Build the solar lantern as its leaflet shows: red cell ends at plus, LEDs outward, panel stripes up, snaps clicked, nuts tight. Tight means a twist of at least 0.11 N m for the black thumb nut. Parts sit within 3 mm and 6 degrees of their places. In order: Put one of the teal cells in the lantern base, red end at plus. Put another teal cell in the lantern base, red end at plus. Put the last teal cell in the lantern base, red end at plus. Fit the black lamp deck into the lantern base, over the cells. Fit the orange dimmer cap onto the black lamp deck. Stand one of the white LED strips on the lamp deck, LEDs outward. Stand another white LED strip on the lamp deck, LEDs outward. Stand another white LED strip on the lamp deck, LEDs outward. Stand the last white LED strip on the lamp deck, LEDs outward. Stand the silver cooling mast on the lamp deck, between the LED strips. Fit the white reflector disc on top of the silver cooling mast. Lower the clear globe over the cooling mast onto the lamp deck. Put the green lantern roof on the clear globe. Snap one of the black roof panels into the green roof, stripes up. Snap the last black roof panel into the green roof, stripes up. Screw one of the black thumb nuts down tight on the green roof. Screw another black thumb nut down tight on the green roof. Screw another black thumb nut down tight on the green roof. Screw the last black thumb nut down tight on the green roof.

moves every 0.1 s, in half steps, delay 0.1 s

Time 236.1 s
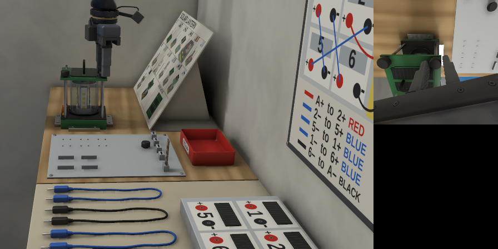C518 R453584596499600500562501422027e389469588

R500498498500436500500
R500498498500476498475
R500498498500514498500
R498498498500540500500
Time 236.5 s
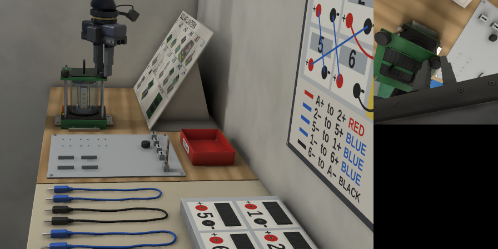C518 R453584596500600500579500439020e389469588

R498498498500552500500
R498498498500554500500
R498498498500554500500
R498498498500550500500
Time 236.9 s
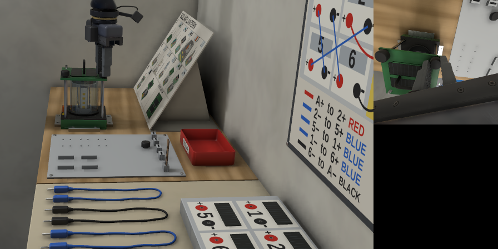C518 R453584596500600501549501413020e389469588

R498498498498532500500
hold
hold
hold
